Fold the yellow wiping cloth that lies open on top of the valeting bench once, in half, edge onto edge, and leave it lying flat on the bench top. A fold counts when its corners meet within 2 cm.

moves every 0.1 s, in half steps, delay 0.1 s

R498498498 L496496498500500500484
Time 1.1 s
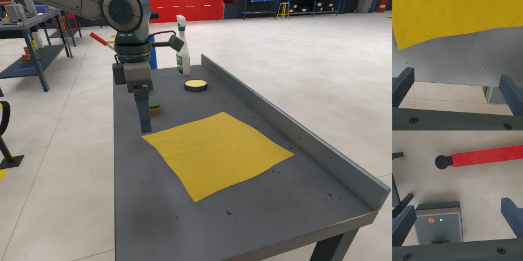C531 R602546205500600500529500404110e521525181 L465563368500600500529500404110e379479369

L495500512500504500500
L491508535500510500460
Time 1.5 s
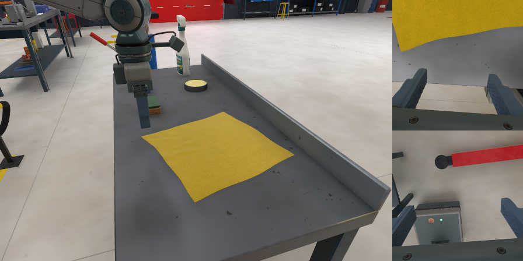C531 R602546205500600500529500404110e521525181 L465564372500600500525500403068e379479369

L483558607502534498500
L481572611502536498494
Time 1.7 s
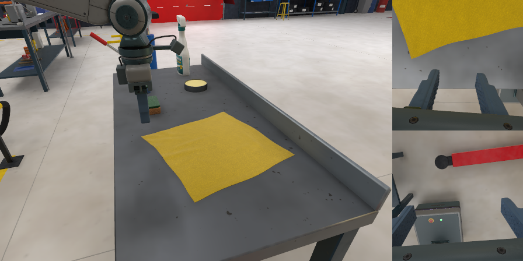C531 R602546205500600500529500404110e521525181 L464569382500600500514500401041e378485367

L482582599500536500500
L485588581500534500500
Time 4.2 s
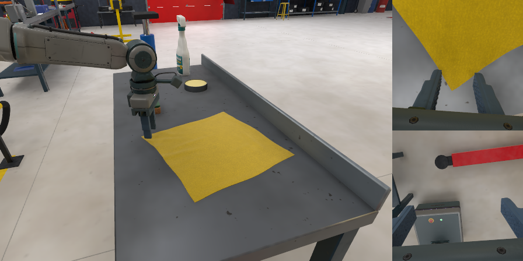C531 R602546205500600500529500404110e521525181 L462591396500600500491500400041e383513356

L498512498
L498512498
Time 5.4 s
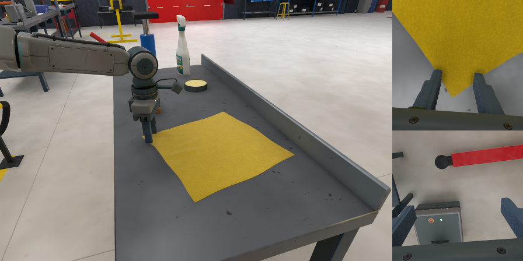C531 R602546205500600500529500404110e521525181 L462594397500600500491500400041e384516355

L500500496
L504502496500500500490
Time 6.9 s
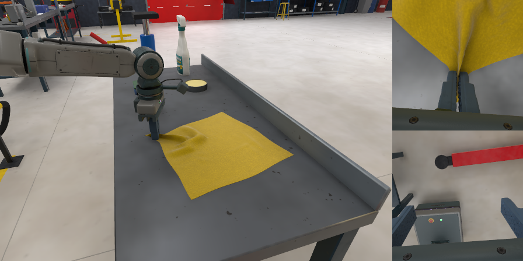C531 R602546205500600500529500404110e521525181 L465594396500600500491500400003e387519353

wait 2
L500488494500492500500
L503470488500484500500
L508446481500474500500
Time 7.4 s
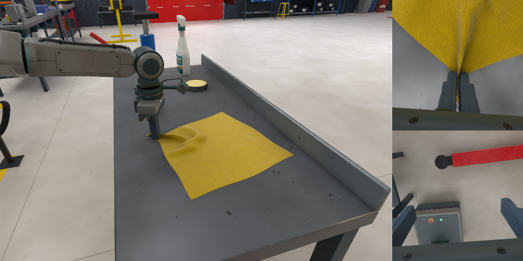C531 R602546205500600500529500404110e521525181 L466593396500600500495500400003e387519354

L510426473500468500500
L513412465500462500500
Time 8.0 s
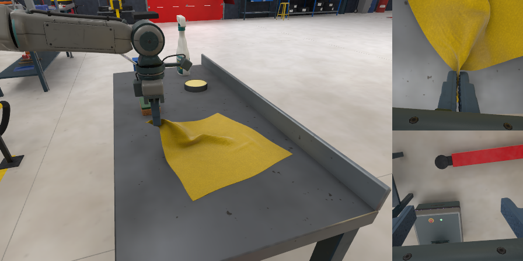C531 R602546205500600500529500404110e521525181 L470576387500600500524500403003e384508359

L541450417500452500500
L546472409500452500500
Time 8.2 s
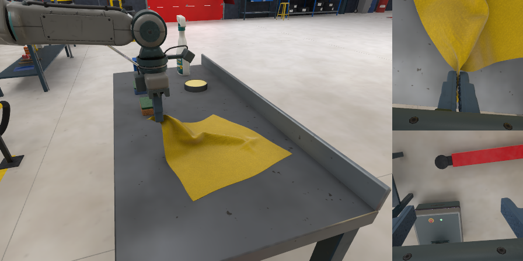C531 R602546205500600500529500404110e521525181 L473571380500600500539500408003e384509359

L548494406500452500500
L548514408500452500500
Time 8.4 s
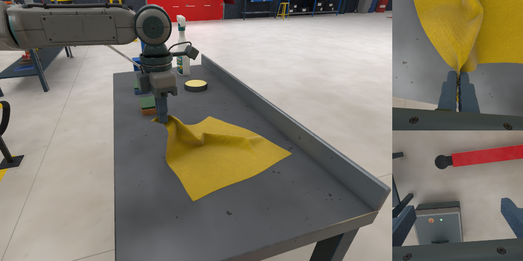C531 R602546205500600500529500404110e521525181 L476570375500600501548501412003e387514357

L548530410500452500500
L543540417500454500500
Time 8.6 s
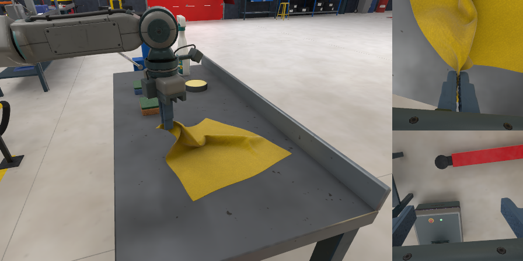C531 R602546205500600500529500404110e521525181 L481573366500600500561501421003e391523352

L538542425500458498500
L533540437500464498500
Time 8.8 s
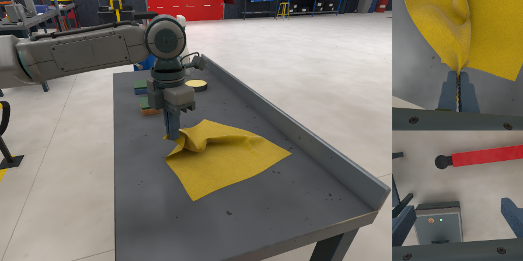C531 R602546205500600500529500404110e521525181 L483576362500600500568501426003e394530346

L526536448500470500500
L517524465500480500500
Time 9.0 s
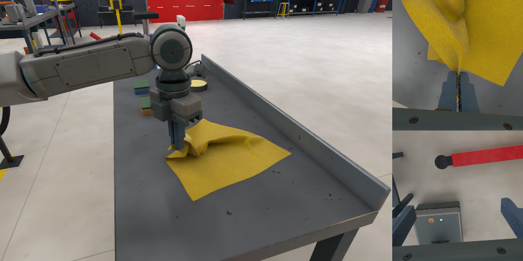C531 R602546205500600500529500404110e521525181 L486579358500600500574500432003e397535341

L508514479500488500500
L503504490
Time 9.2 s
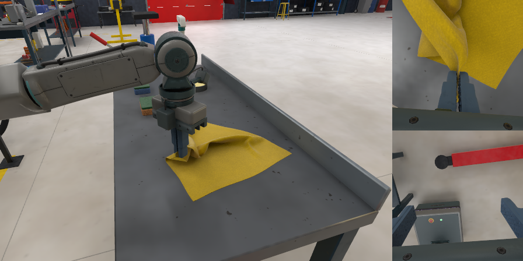C531 R602546205500600500529500404110e521525181 L487580356500600500577500436003e398538338

hold
hold
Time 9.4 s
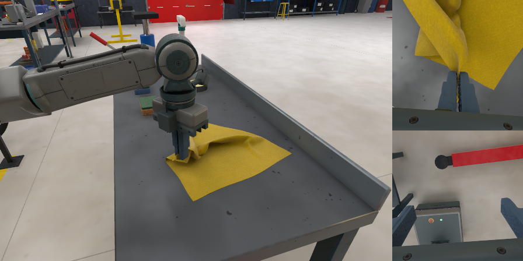C531 R602546205500600500529500404110e521525181 L487581356500600500577500436003e398538338

hold
L503506488500498500500
L510516477500496500500
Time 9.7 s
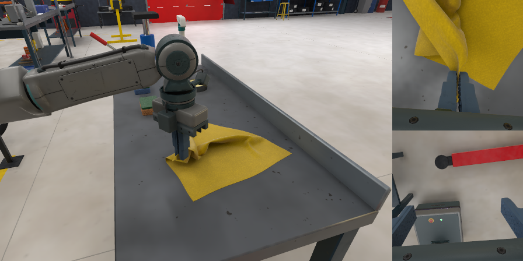C531 R602546205500600500529500404110e521525181 L487581356500600500577500436003e399538338

L517530461500492500500
L524538452500490500500
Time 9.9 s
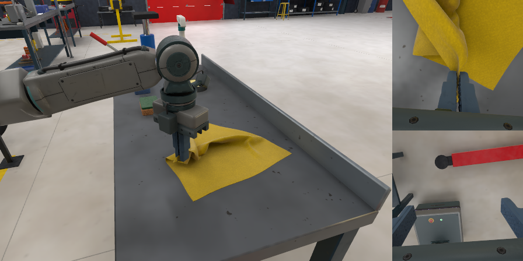C531 R602546205500600500529500404110e521525181 L488582354500600500578500437003e400541335

L524538450500490500500
L520534455500492500517
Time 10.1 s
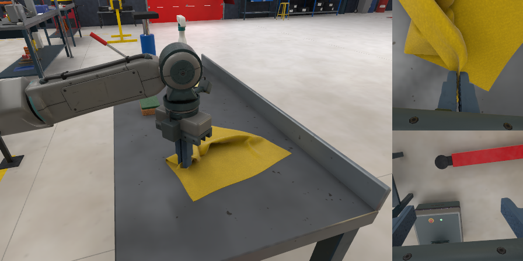C531 R602546205500600500529500404110e521525181 L490586350500600500580500439003e402545330

L513524467
L508516477500496500500
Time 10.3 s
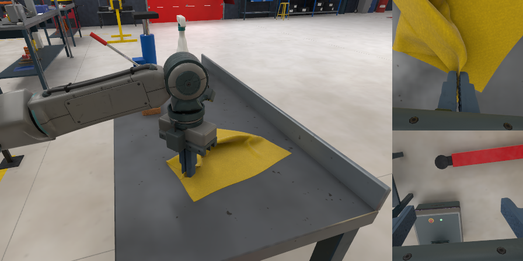C531 R602546205500600500529500404110e521525181 L491588347500600500581500441003e404547326

L503508486
hold
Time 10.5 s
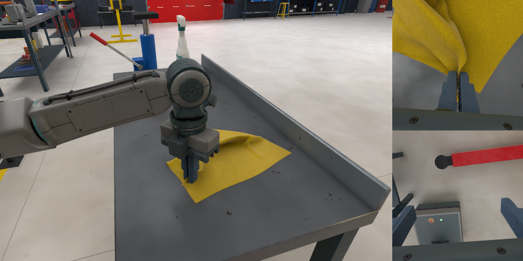C531 R602546205500600500529500404110e521525181 L492590345500600500581500442020e405548325

hold
hold
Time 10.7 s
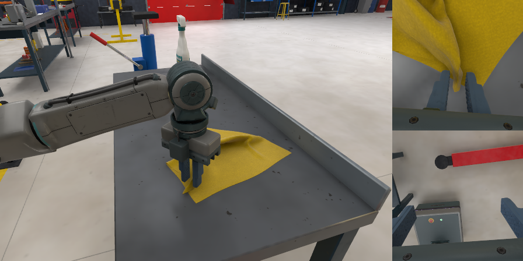C531 R602546205500600500529500404110e521525181 L492590345500600500582500442020e405548324

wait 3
L499476512
L502458530500502500503
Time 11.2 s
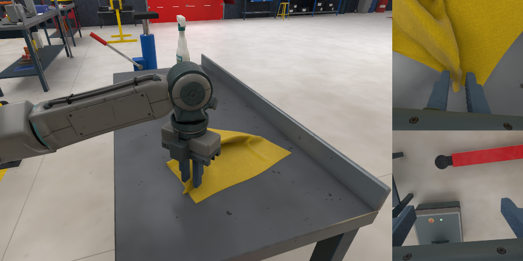C531 R602546205500600500529500404110e521525181 L492590345500600500582500442020e405548325

L503444562500508500500
L504446593500514500505
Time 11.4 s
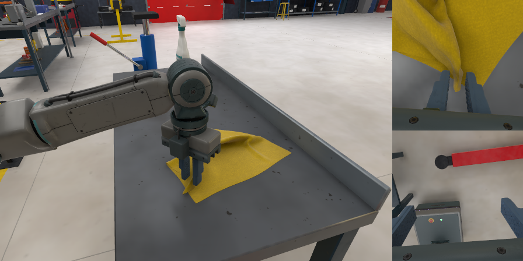C531 R602546205500600500529500404110e521525181 L492586349500600500581500441020e405546328

L504456619500520500500
L503466631500524498500
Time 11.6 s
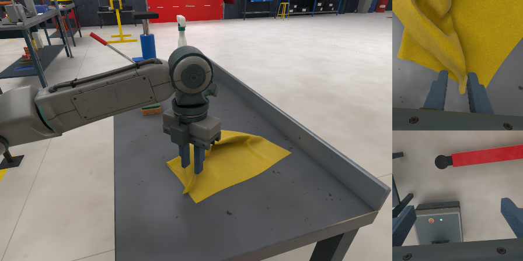C531 R602546205500600500529500404110e521525181 L493583354500600500579500439025e406542335

L503476637500526498500
L505484639500526498500
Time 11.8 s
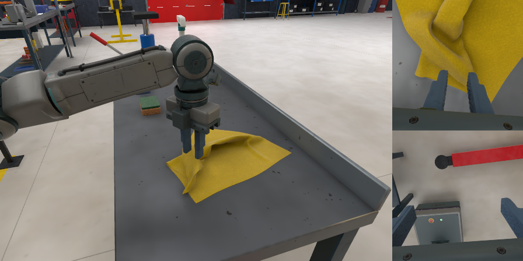C531 R602546205500600500529500404110e521525181 L493581365500600500575500434025e407537341

L505494639502526500500
L505500639502528500503
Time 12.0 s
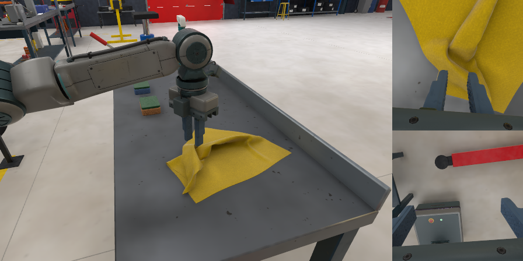C531 R602546205500600500529500404110e521525181 L494580376500600499570499429025e410533345

L505510639502528500500
L503516637502528500500
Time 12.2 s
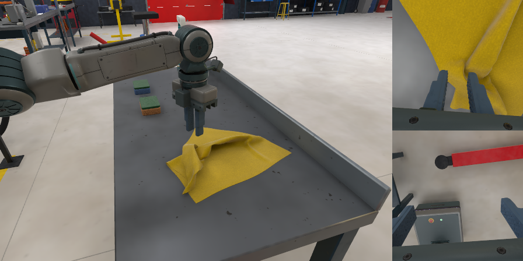C531 R602546205500600500529500404110e521525181 L494581386500600500565500424025e414531347

L504526625502524500500
L501532608502522500500
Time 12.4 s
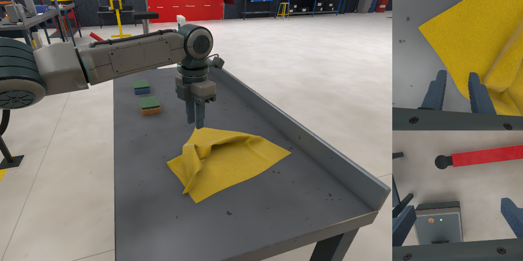C531 R602546205500600500529500404110e521525181 L495583399500600499558500419028e419528349

L501540582502518500500
L501542556502516500500
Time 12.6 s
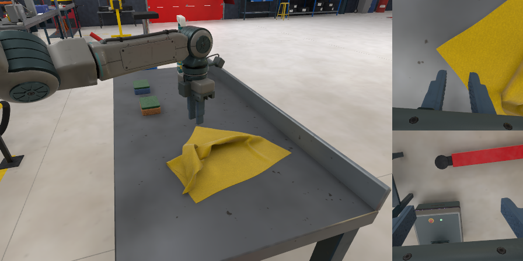C531 R602546205500600500529500404110e521525181 L495586407500600499554500416028e424526350

L500532530
L499518512
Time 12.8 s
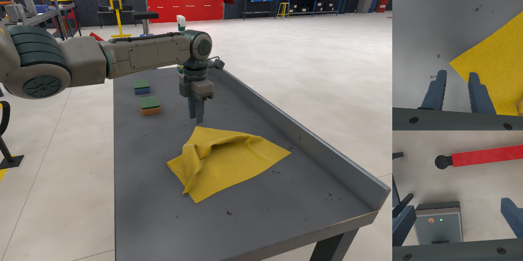C531 R602546205500600500529500404110e521525181 L495588410500600499551500414028e428525350

hold
hold
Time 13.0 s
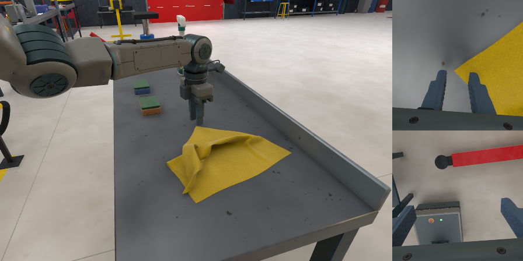C531 R602546205500600500529500404110e521525181 L495590411500600500550500413028e429525350

hold
hold
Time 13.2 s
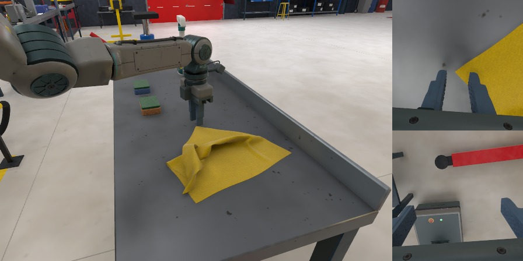C531 R602546205500600500529500404110e521525181 L495590411500600500550500413028e429526350

hold
L500502496
L500506496
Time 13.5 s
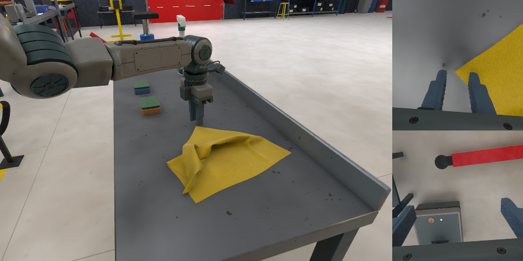C531 R602546205500600500529500404110e521525181 L495590411500600500550500413028e429526350

L500510496
L500512498
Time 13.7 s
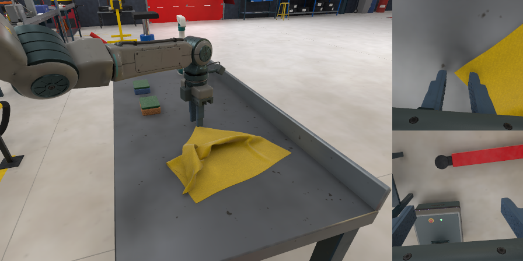C531 R602546205500600500529500404110e521525181 L495591411500600500550500413028e429526349

L498512498
L498512498
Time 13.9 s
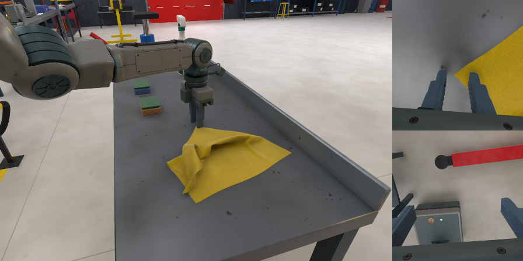C531 R602546205500600500529500404110e521525181 L495593411500600500550500413028e430526349

L498512498
L498512498
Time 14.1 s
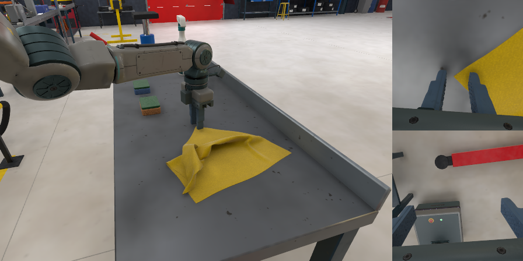C531 R602546205500600500529500404110e521525181 L495594411500600500550500413028e430526349

L498512498
L498496498
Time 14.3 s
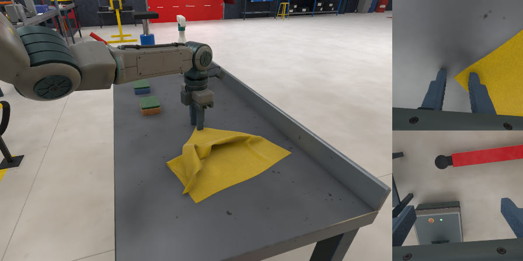C531 R602546205500600500529500404110e521525181 L495594411500600500550500413028e431526349

hold
L498496498
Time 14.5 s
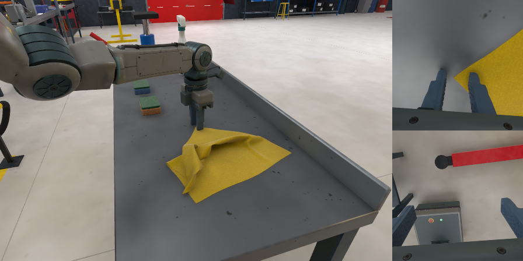C531 R602546205500600500529500404110e521525181 L495594411500600500550500413028e431526349

hold
hold
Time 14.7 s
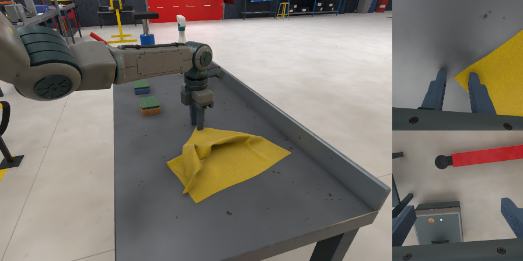C531 R602546205500600500529500404110e521525181 L495594411500600500550500413028e430526349

hold
L498500496
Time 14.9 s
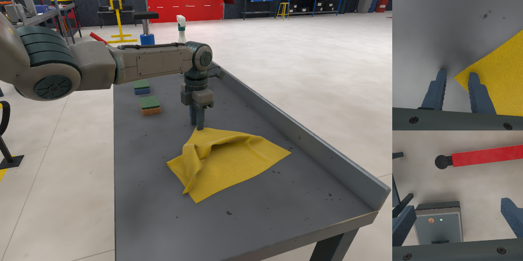C531 R602546205500600500529500404110e521525181 L495594411500600500550500413028e430526349

L500502494500500498492
L503502492
L503502488500500500486
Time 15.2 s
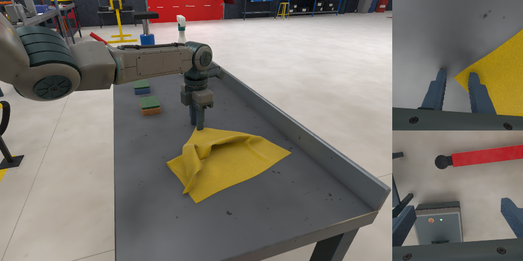C531 R602546205500600500529500404110e521525181 L496594411500600500550500413028e430526349

L503502488
L503502488500500500493
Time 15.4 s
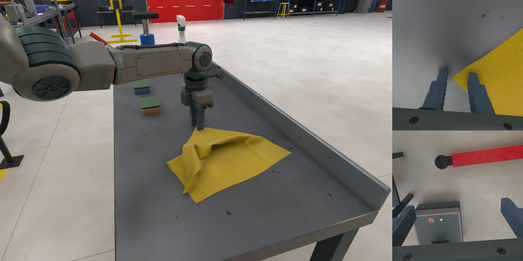C531 R602546205500600500529500404110e521525181 L496594410500600500550500413014e430527348

L503502488
L503502488500500500495
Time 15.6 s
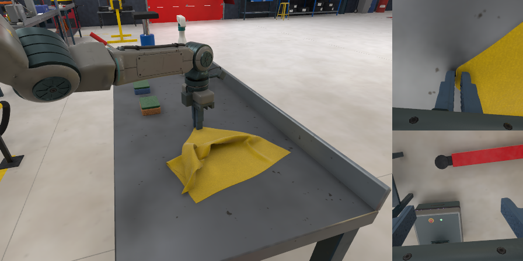C531 R602546205500600500529500404110e521525181 L496594410500600500550500413007e430527348

L503502488
L503502490
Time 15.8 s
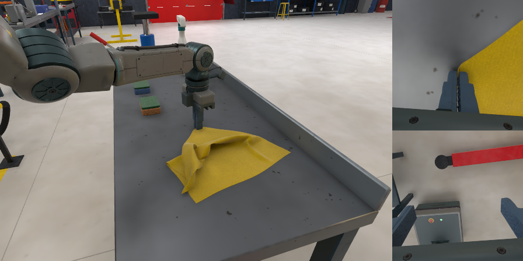C531 R602546205500600500529500404110e521525181 L497594409500600500550500413002e430527348

hold
L501502492
